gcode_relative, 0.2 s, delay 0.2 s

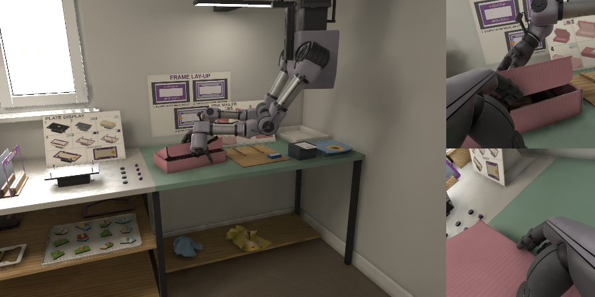R 631 -173 88, 18 82 -54, 80 -44 -41, 95, tips 15 -11 123, 25 94 127, 5 104 125, -16 105 121, -39 99 105. L 518 13 82, -30 -49 -82, -49 82 -31, 90, tips 15 6 124, 25 -100 125, 5 -99 125, -15 -99 122, -38 -96 106. Base. Camera 419 1666 610, 1 -96 -29, -100 0 -2

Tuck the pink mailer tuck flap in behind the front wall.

T1 G91 G1 X-0.2 Y0.2 Z-0.3 A-0.2 B-0.3 C0.1 S79.8
T2 G91 G1 X1.9 Y-2.1 Z0.0 A0.0 B0.0 C0.0 S90.2
